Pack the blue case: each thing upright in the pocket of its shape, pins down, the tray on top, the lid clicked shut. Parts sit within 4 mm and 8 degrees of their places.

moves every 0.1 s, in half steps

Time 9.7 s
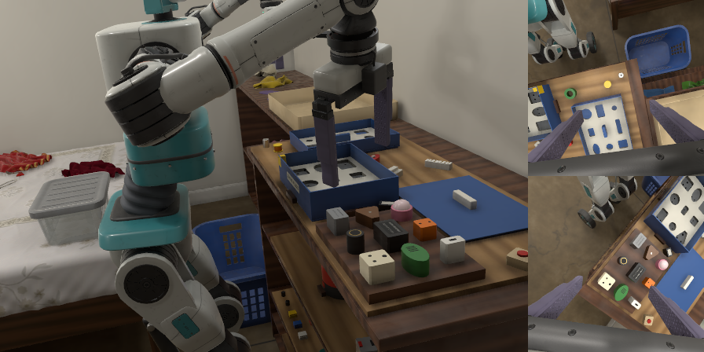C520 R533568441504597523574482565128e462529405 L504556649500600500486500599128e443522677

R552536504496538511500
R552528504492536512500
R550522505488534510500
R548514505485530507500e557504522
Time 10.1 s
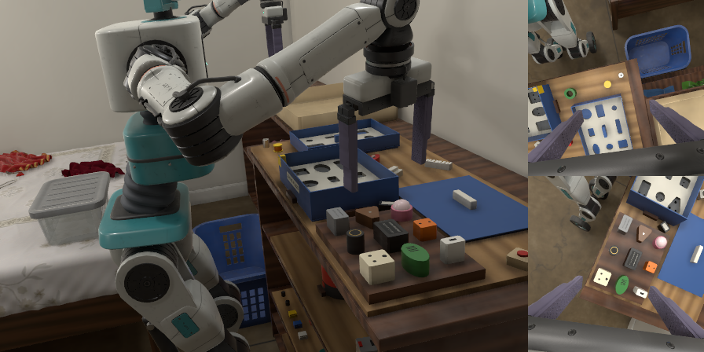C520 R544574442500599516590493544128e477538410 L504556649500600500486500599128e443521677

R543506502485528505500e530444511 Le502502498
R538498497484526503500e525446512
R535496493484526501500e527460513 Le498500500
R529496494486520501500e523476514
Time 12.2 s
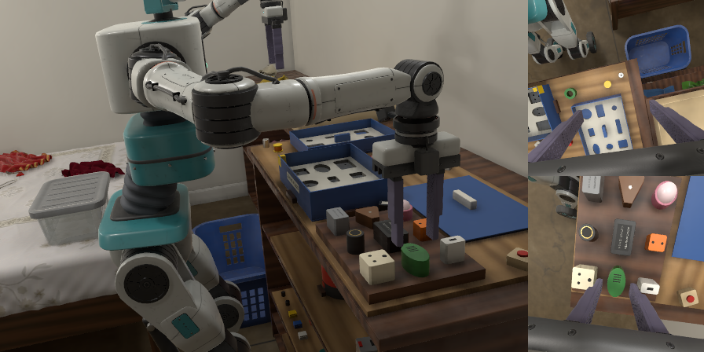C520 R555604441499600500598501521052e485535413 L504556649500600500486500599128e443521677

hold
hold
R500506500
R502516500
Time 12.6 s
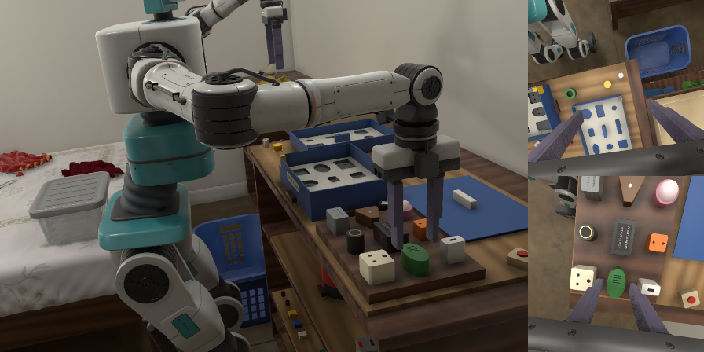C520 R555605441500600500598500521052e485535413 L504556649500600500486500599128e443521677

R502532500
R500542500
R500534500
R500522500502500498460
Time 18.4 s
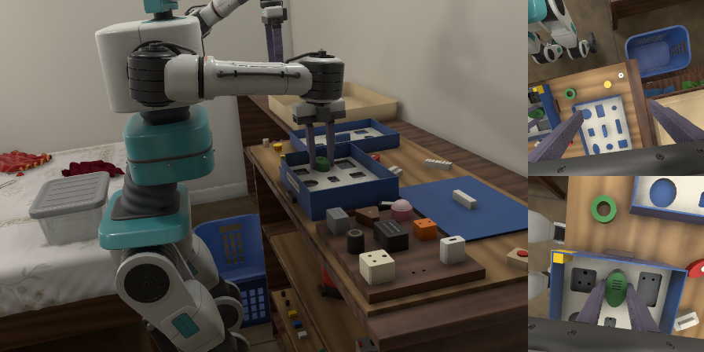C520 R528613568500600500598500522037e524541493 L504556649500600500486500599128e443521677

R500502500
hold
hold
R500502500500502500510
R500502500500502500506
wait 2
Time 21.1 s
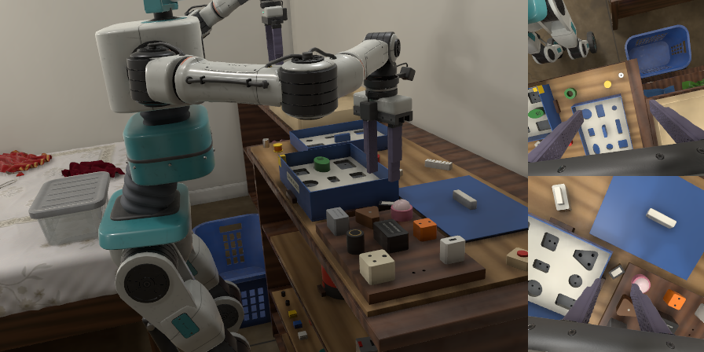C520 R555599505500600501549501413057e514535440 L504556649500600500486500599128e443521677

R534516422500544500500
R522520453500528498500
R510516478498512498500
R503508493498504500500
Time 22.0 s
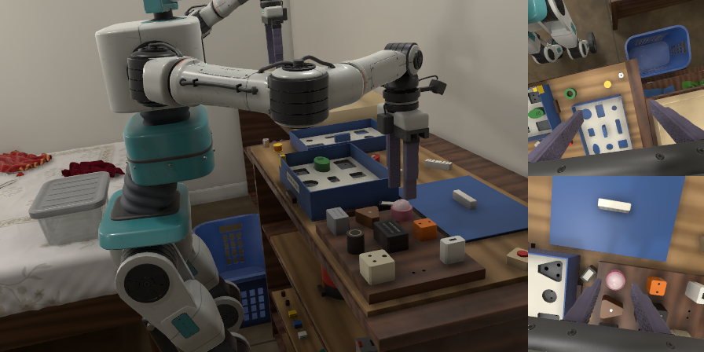C520 R562603491500600500522500402057e510536436 L504556649500600500486500599128e443521677

R498528502
R498546500
R498548500
R500534500
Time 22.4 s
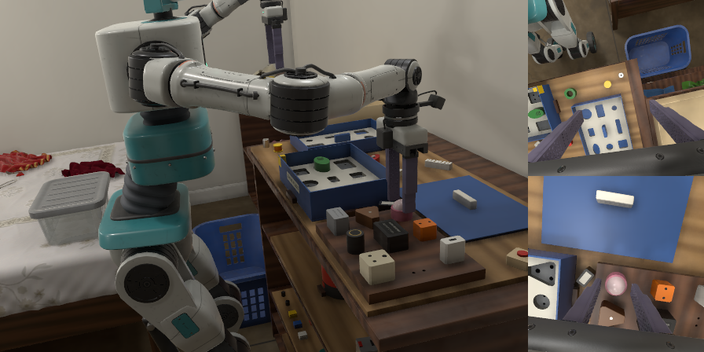C520 R561612491500600500522500402057e510540436 L504556649500600500486500599128e443521677

R500518500
hold
hold
R500500500500500500460
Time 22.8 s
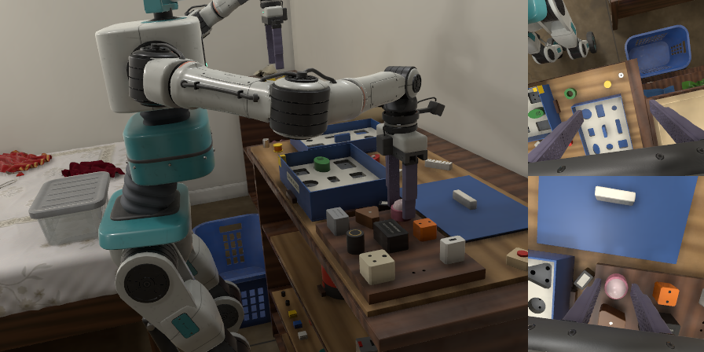C520 R561614491500600500522500402057e510541436 L504556649500600500486500599128e443521677

R500500500500500500460
R500500500500500500460
R500500500500500500460
R500498500500500500490
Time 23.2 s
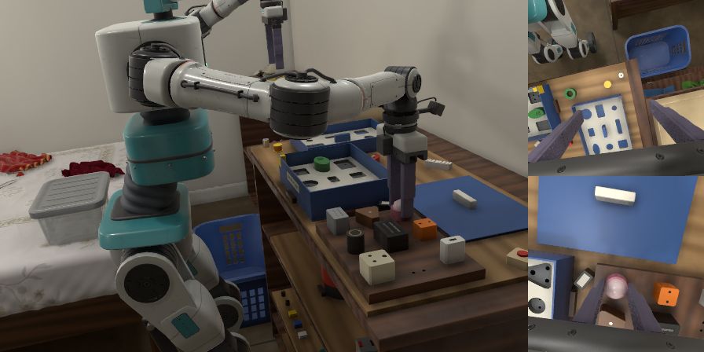C520 R561614491500600500522500402042e510541436 L504556649500600500486500599128e443521677

R500486500500500500490
R500468500500500500490
R500434502
R497408505
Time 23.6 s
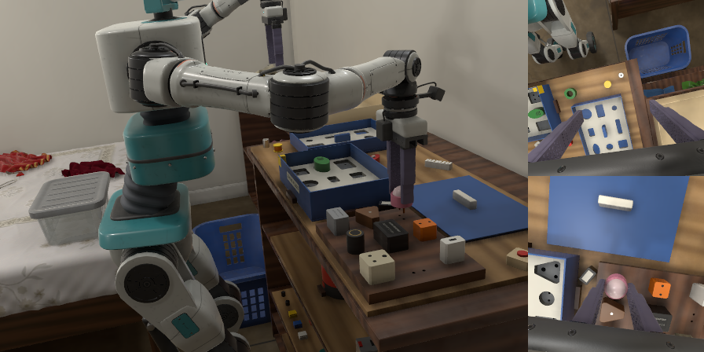C520 R561604491500600500522500402042e510538436 L504556649500600500486500599128e443521677

R482416522e504460501
R466440537
R467468539
R475490531
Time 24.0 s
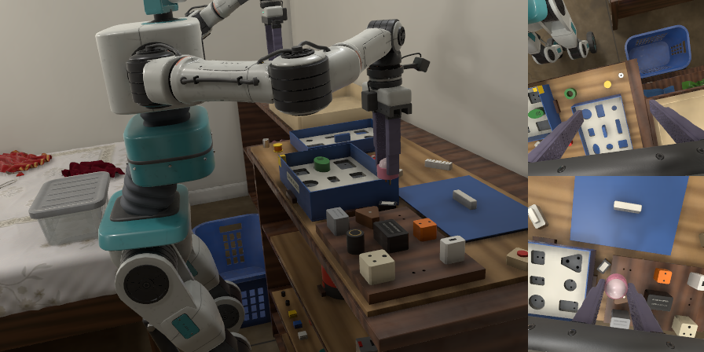C520 R555593498500600500522500402042e511532437 L504556649500600500486500599128e443522677

R485500517
hold
hold
hold
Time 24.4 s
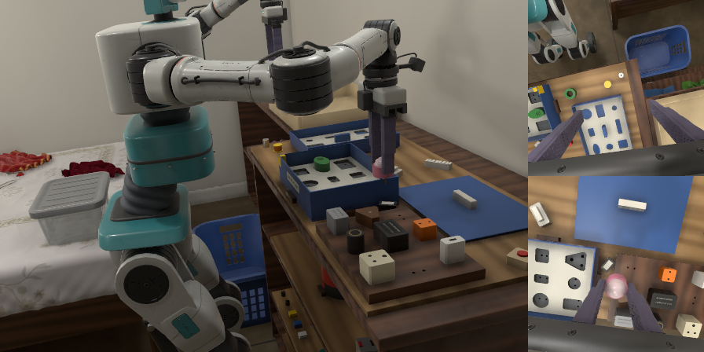C520 R554593499500600500522500402042e512532437 L504556649500600500486500599128e443522677

R493496507
R484492521
R462492548
R440496570
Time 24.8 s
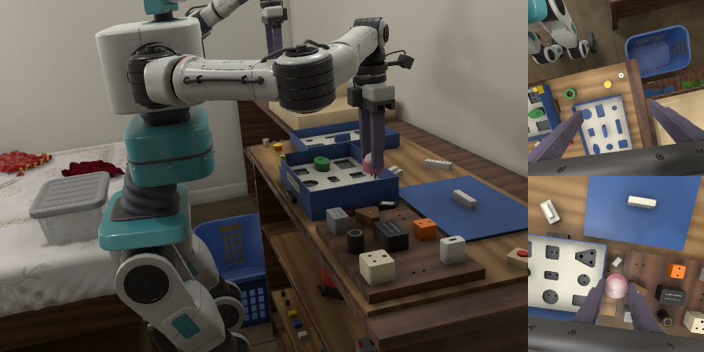C520 R548591507500600500522500402042e513532439 L504556649500600500486500599128e443522677

R427500585
R422500592
R422500594
R422504592
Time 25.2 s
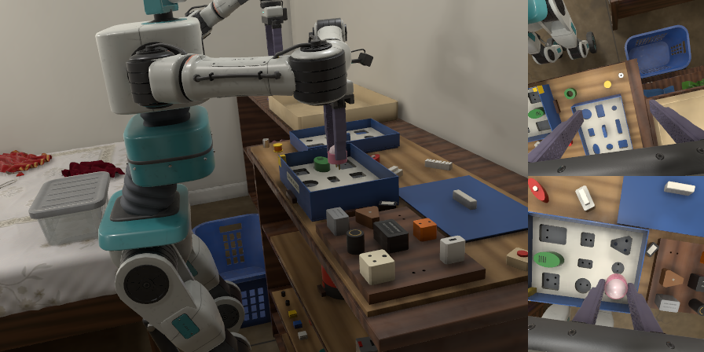C520 R533591524500600499522499402042e519532451 L504556649500600500486500599128e443522677

R423518588
R430536580
R452554558
R472562534
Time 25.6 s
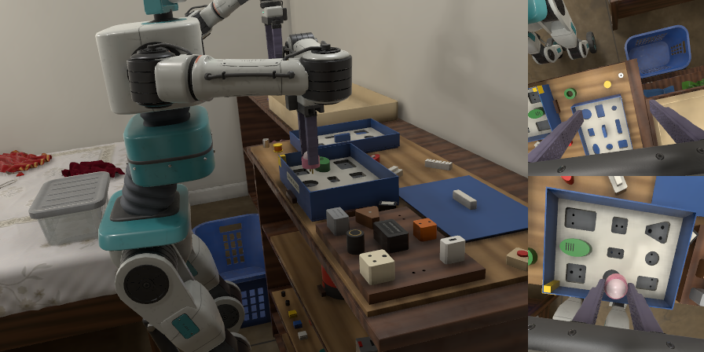C520 R518601541500600499522499402042e524535466 L504556649500600500486500599128e443522677

R488548514
R498528502
R500512500
hold
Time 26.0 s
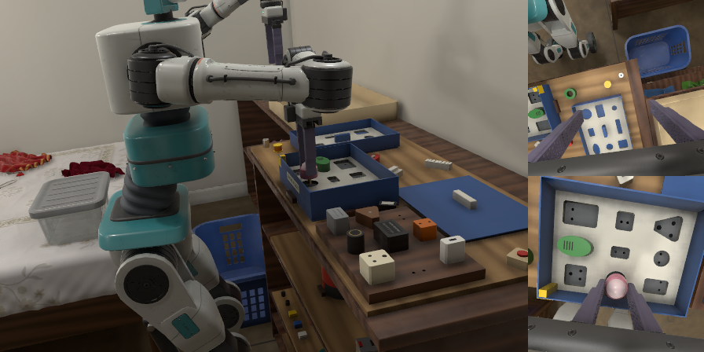C520 R517606542500600500522500402042e524540468 L504556649500600500486500599128e443522677

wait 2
R500502500
R500506500
R500508500
R498510500
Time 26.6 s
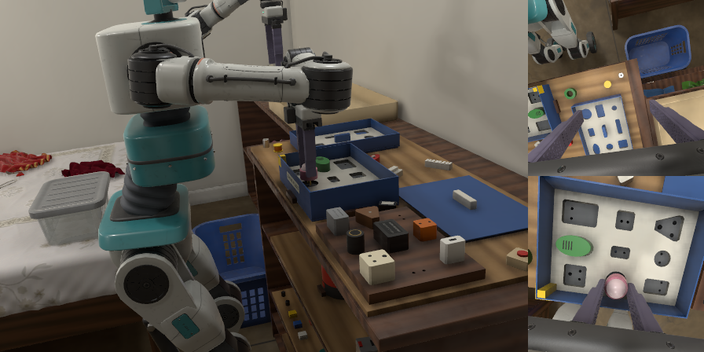C520 R517607542500600500522500402042e524540468 L504556649500600500486500599128e443522677

R498510500
R500510500
R500508500
R500508500
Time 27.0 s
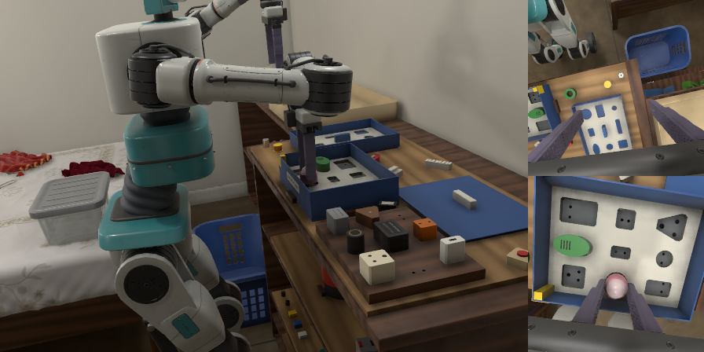C520 R517609542500600500522500402042e524541468 L504556649500600500486500599128e443522677

R500510500
R500510500
R500510500
R500510500
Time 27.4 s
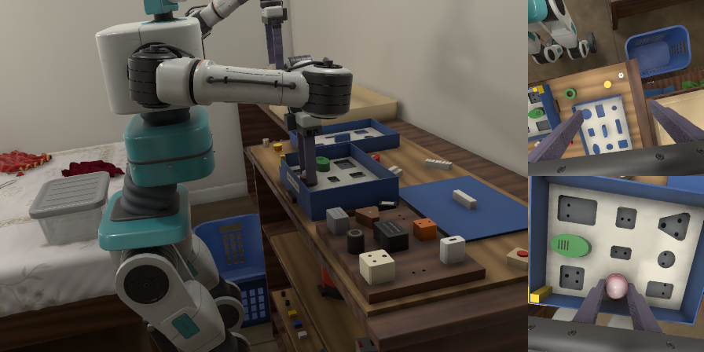C520 R517611542500600500522500402042e523542468 L504556649500600500486500599128e443522677

R500510500
R500508500
R500506500
hold
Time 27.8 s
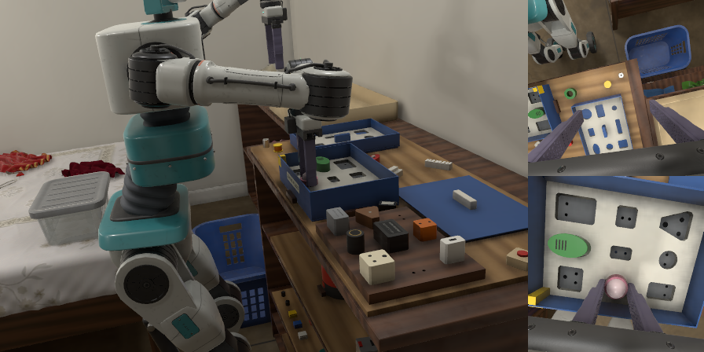C520 R517613542500600500522500402042e523543468 L504556649500600500486500599128e443522677

hold
R500500500
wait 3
R500500500500500500510
R500500500500500500506
hold
hold
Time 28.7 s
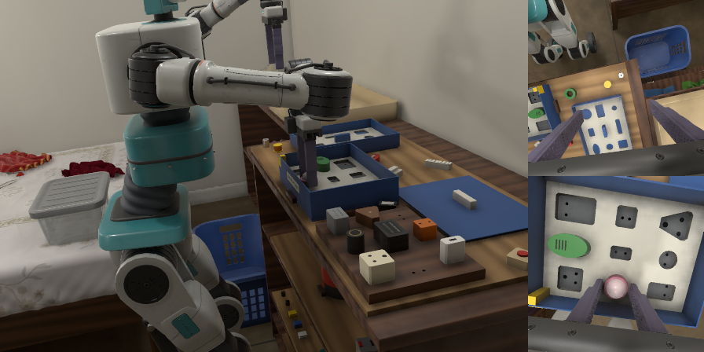C520 R517613542500600500522500402052e523543468 L504556649500600500486500599128e443522677

R500496500
R500484500
R500466500
R500440500
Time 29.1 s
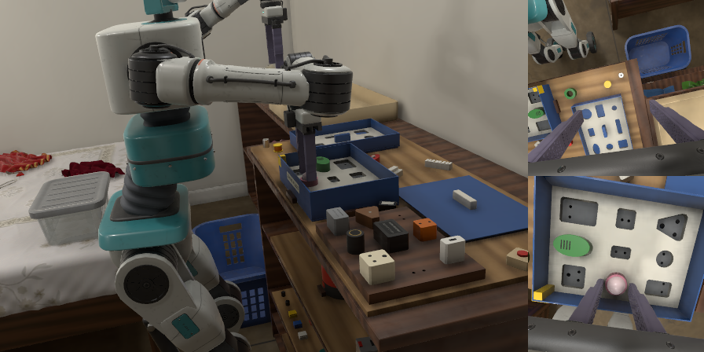C520 R517608542500600500522500402048e524541468 L504556649500600500486500599128e443522677

R505434493
R518454474
R533480449
R552494421
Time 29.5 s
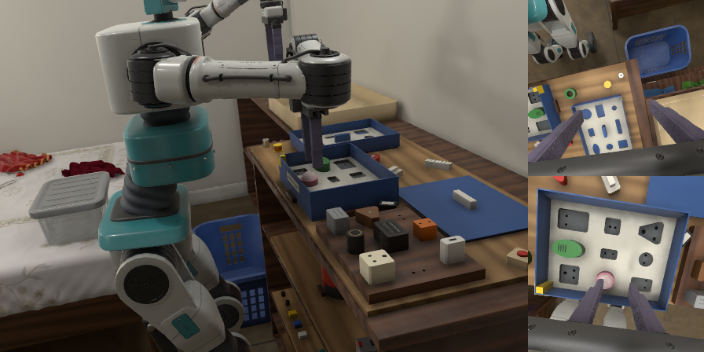C520 R522599535500600500522500402048e523536462 L504556649500600500486500599128e443522677

R565498404
R568500398
R570500395
R570500395
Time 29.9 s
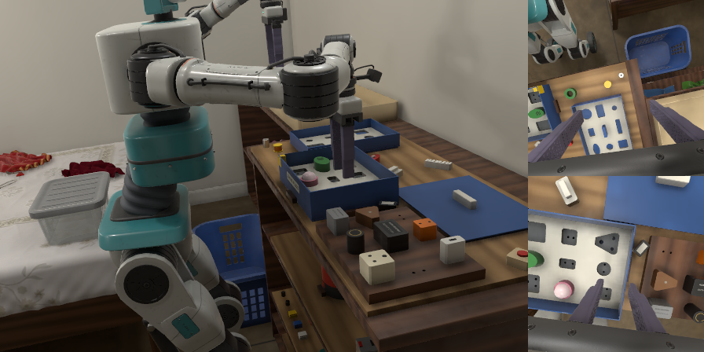C520 R537599512500600500522500402048e515536443 L504556649500600500486500599128e443522677

R570502395
R570502395
R570500395
R570500395e471488465
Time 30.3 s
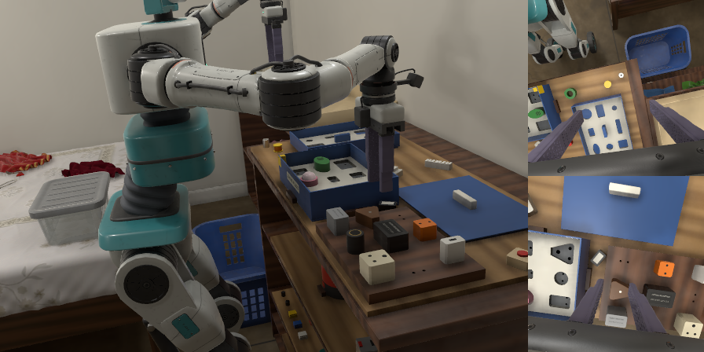C520 R553599489499600501522501402048e507536431 L504556649500600500486500599128e443522677

R568506398
R567516402500498498500
R555526416
R536528444
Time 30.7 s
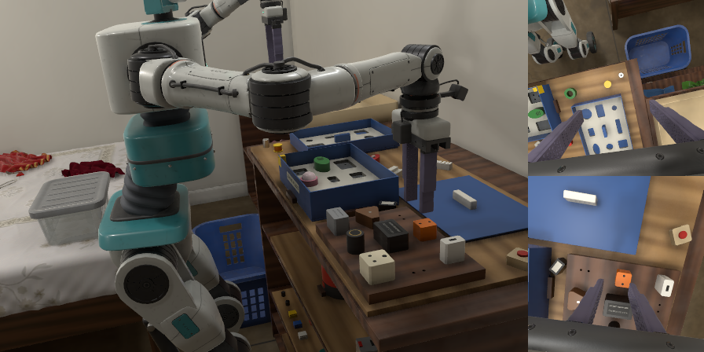C520 R564602471499600501523501403048e503535427 L504556649500600500486500599128e443522677

R519524474
R507512493
R502502500
R500500500
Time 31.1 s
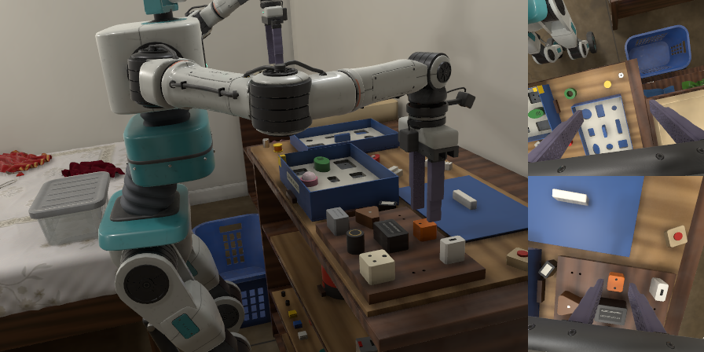C520 R567605468500600500523500403048e503536427 L504556649500600500486500599128e443522677

hold
R500502500
R498508502
R498520502
R498534500
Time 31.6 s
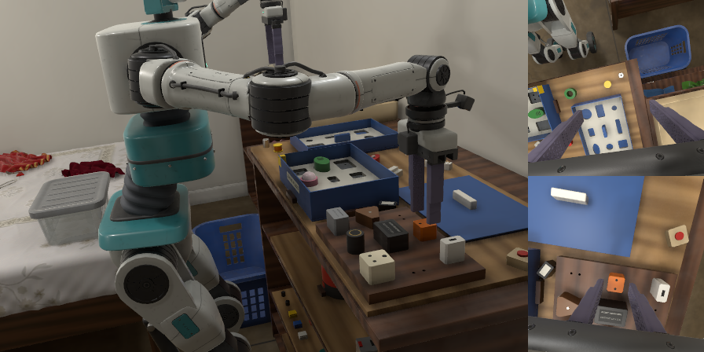C520 R567607468500600500523500403048e503537427 L504556649500600500486500599128e443522677

R500540500
R500530500
R500516500500500500460
R500506500500500500460
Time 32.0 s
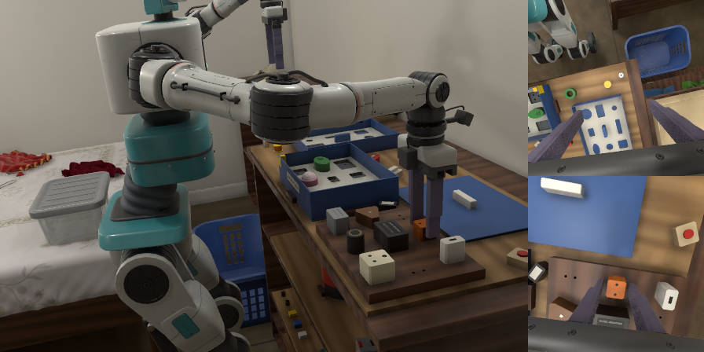C520 R567614468500600500523500403048e503539428 L504556649500600500486500599128e443522677

R500502500500500500460
hold
R500500500500500500460
R500500500500500500490
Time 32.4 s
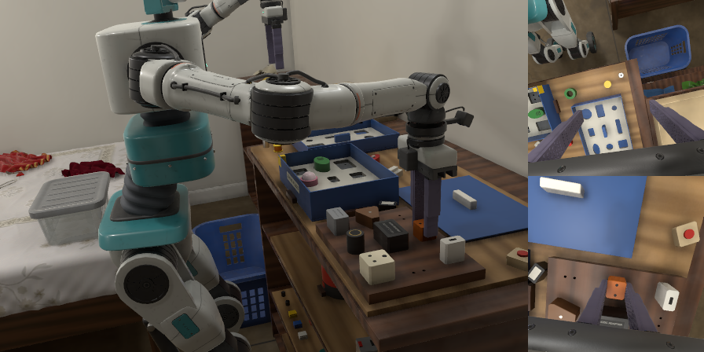C520 R567614468500600500523500403033e503539428 L504556649500600500486500599128e443522677

R500494500500500500490
R500484500500500500490
R500460500
R500424502
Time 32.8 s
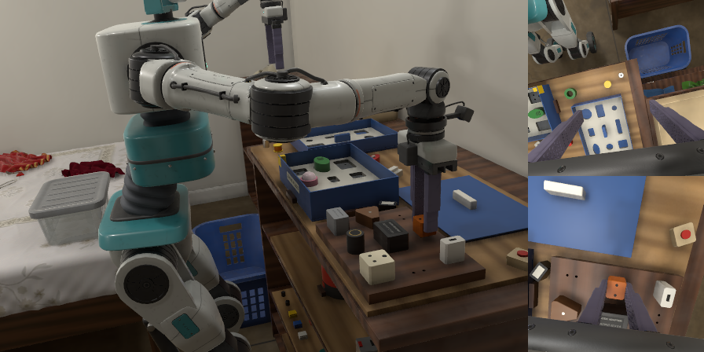C520 R567610468500600500523500403033e503538427 L504556649500600500486500599128e443522677

R498404511500496500500
R492408532500482500500
R487432559498466500500
R481464593498450502500
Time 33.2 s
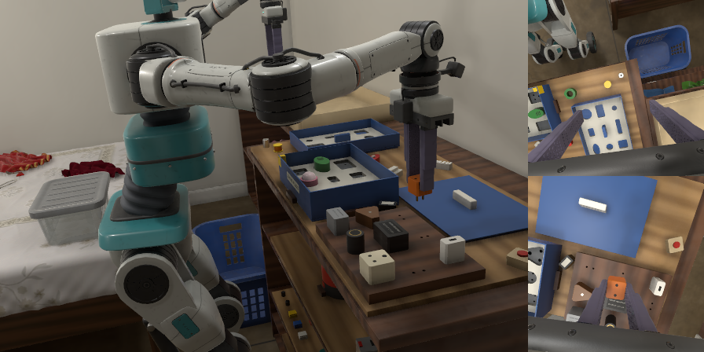C520 R565591474501600500535500406033e505532429 L504556649500600500486500599128e443522677

R475488615500438502500e541492547
R472500623500432500500e541494553
R472500623500432500500e538498562
R472500623500432500500e542500571
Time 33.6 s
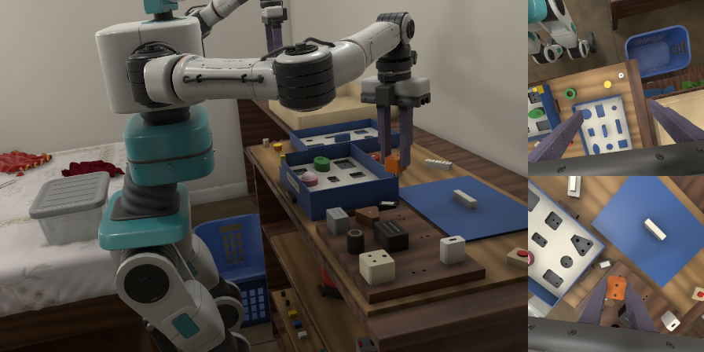C520 R559590500500600499576499434033e514531441 L504556649500600500486500599128e443521677

R472500623502434502500e539498578
R472500623502434502500
R472502623502432500500
R472502623502432500500
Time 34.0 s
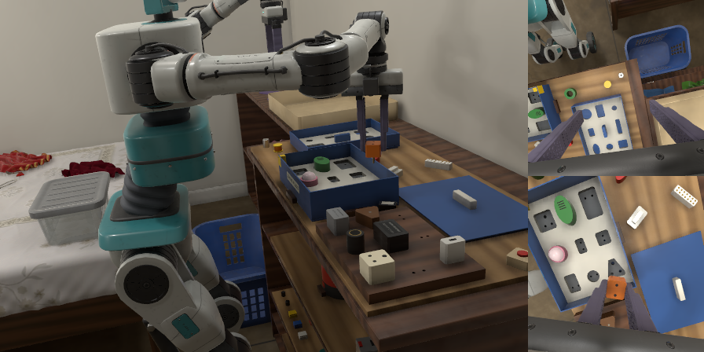C520 R554590524500600500596500474033e522531460 L504556649500600500486500599128e443522677

R475508615502438500500
R479526595502448500500
R486546568502464500500
R494564534500482500500
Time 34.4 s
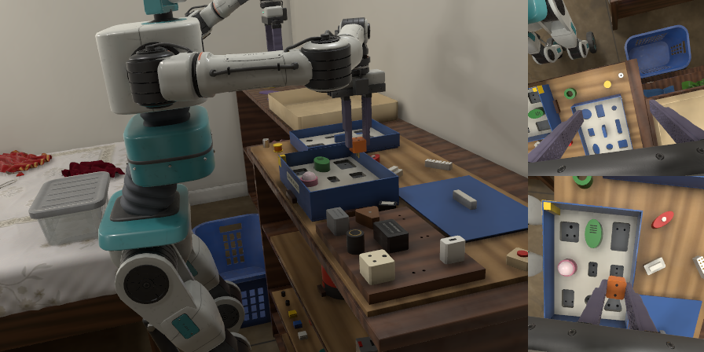C520 R549595548499600500598501519033e525533477 L504556649500600500486500599128e443522677

R498564511
R500546500502498498500
R500524498
hold
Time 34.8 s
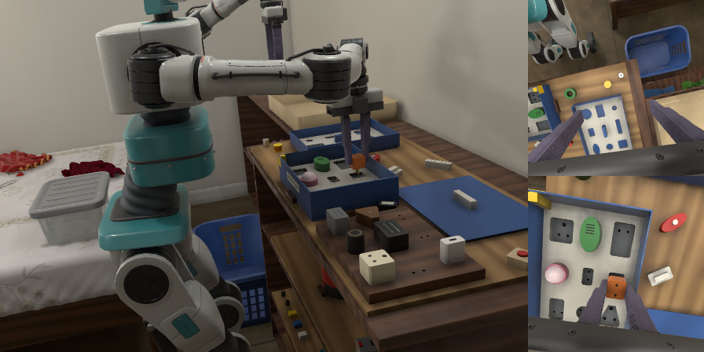C520 R549606549500600500597500522033e525538478 L504556649500600500486500599128e443522677

R500502500
hold
hold
R500502500
R500506500
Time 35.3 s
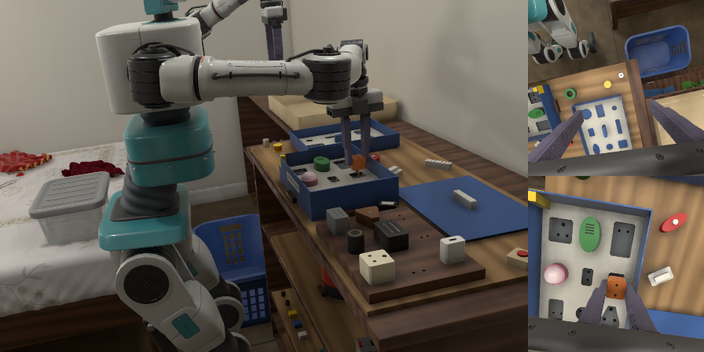C520 R549606550500600500598500522033e525538478 L504556649500600500486500599128e443522677

R500508500
R500508500
R500510500
R500510500
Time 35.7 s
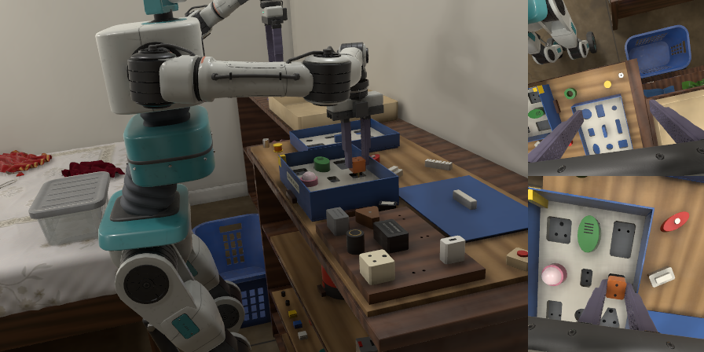C520 R549608549500600500598500522033e525539478 L504556649500600500486500599128e443522677

R500510500
R500508500
R500508500
R500510500
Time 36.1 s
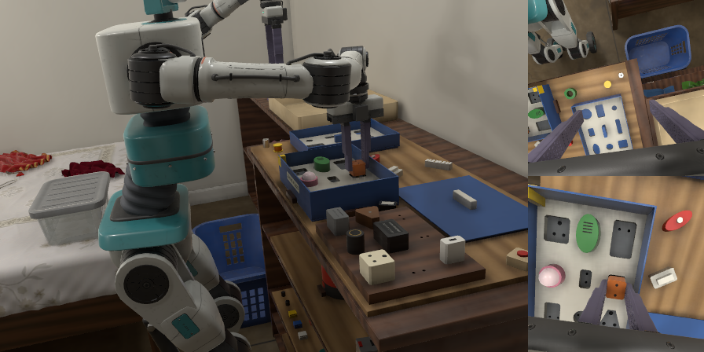C520 R549610549500600500598500522033e525540478 L504556649500600500486500599128e443522677

R500510500
R500510500
R500510500
R500510500
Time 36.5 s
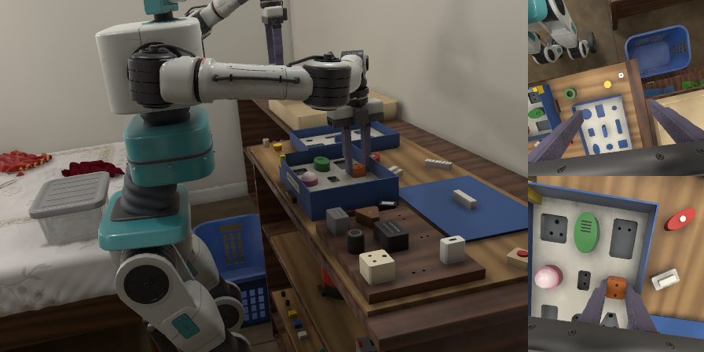C520 R549612549500600500598500522033e525541478 L504556649500600500486500599128e443522677

R500506500
hold
R500502500
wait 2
R500502500500502500510
R500502500500502500507
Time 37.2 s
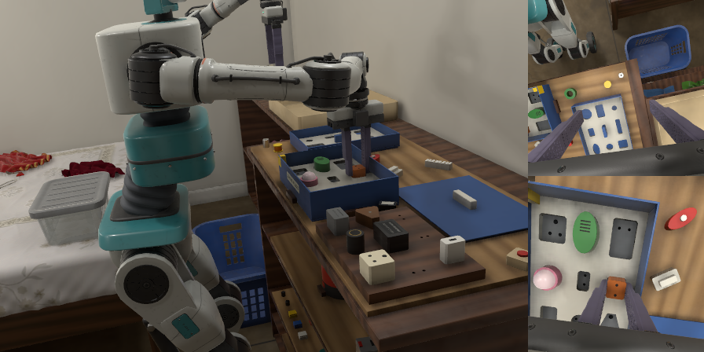C520 R549613549500600500598500521033e525542478 L504556649500600500486500599128e443522677

R500502500500500500500
hold
R500494500
R500482500
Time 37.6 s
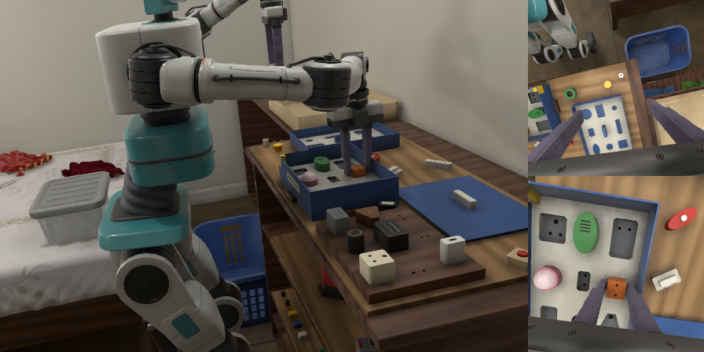C520 R549613549500600500598500522040e525542478 L504556649500600500486500599128e443522677

R500462500
R500438500
R501432496500500500505
R501454484
